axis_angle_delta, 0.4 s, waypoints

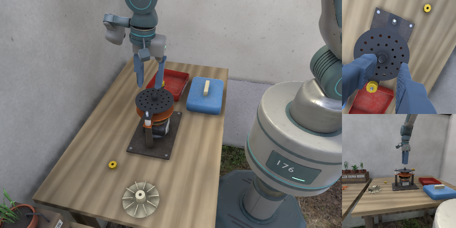R 280 -488 220, 4 -8 -100, 38 -92 9, 38. Base. Camera 711 -124 620, -61 -38 -69, -52 85 0

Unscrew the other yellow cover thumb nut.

position: -6.3 -0.3 -0.2; rotation: -0.02 0.02 -1.00 45.5
base: 0.0 0.0 0.0
